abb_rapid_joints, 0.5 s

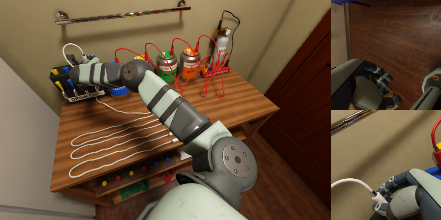R joints 107 12 47 52 50 45 76, 782 -289 239, 100 1 -8, 0 -100 -7, 10, tips 12 26 104, 20 49 105, 6 49 105, -8 37 47. L joints 156 -2 -75 121 11 -70 42, 127 452 243, -6 -59 -81, 76 -55 35, 27, tips 13 -20 104, 20 -59 105, 5 -59 106, -8 -34 55. Torso joints 594. Base. Head -51 50. Camera 102 -59 583, 41 -50 -77, -77 -64 0
T_ROB_R: MoveAbsJ [107.1,12.3,47.2,51.8,49.8,45.3,75.7], vmax, fine, tool0;
T_ROB_R: g_MoveTo 10.1;
T_ROB_R: Set_thumb [11.8,26.2,104.5];
T_ROB_R: Set_index [19.6,48.6,105.0];
T_ROB_R: Set_middle [5.8,49.2,105.3];
T_ROB_R: Set_ring [-8.2,36.5,46.7];
T_ROB_L: MoveAbsJ [156.3,-2.4,-75.0,121.4,10.8,-69.8,42.0], vmax, fine, tool0;
T_ROB_L: g_MoveTo 26.8;
T_ROB_L: Set_thumb [12.8,-19.7,103.9];
T_ROB_L: Set_index [19.8,-59.0,105.1];
T_ROB_L: Set_middle [5.1,-59.2,105.7];
T_ROB_L: Set_ring [-8.1,-33.8,55.4];
Set_torso [594.4];
Set_base [0.0,0.0,0.0];
Set_head [-50.5,50.0];

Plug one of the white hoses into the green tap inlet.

T_ROB_R: MoveAbsJ [106.0,11.9,46.7,51.6,49.2,46.6,76.2], vmax, fine, tool0;
T_ROB_R: g_MoveTo 0.0;
T_ROB_R: Set_thumb [14.3,49.9,95.5];
T_ROB_R: Set_index [17.7,37.9,101.0];
T_ROB_R: Set_middle [4.3,37.8,100.1];
T_ROB_R: Set_ring [-8.2,36.2,46.7];
T_ROB_L: MoveAbsJ [156.3,-2.5,-74.9,121.3,10.8,-69.9,42.2], vmax, fine, tool0;
T_ROB_L: g_MoveTo 27.0;
T_ROB_L: Set_thumb [12.2,-18.7,103.7];
T_ROB_L: Set_index [19.8,-58.9,105.2];
T_ROB_L: Set_middle [5.6,-59.9,105.0];
T_ROB_L: Set_ring [-8.1,-33.8,55.5];
